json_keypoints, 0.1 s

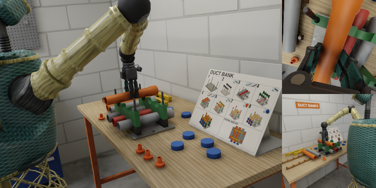R 593 -139 158, 0 -1 -100, -21 -98 1, 47. Base. Camera -203 -1313 526, 57 78 -25, 79 -61 -10
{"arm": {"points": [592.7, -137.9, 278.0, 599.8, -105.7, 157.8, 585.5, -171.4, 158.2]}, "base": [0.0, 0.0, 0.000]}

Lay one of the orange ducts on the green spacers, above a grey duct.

{"arm": {"points": [592.6, -137.9, 264.2, 598.9, -110.1, 144.1, 586.6, -166.8, 144.3]}, "base": [0.1, 0.0, 0.000]}
